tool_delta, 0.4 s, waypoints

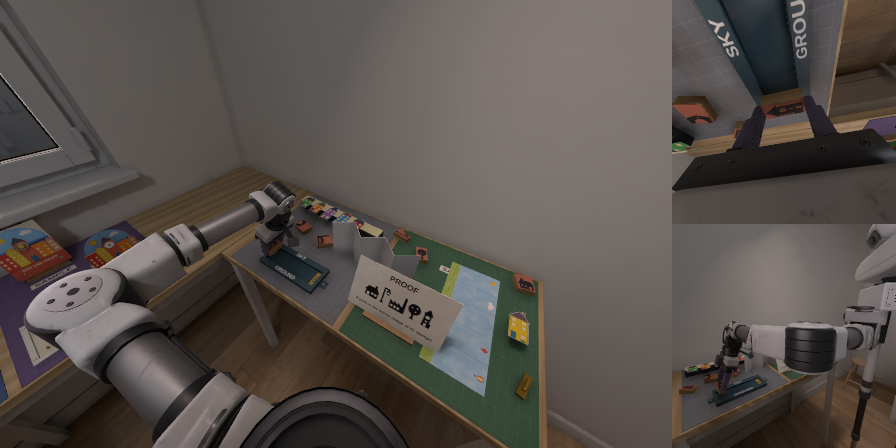R -204 522 506, -28 94 20, -56 1 -83, 55. Base. Camera 589, 0 65 76, 100 0 0

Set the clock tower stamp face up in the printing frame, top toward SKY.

R505496518500500500490
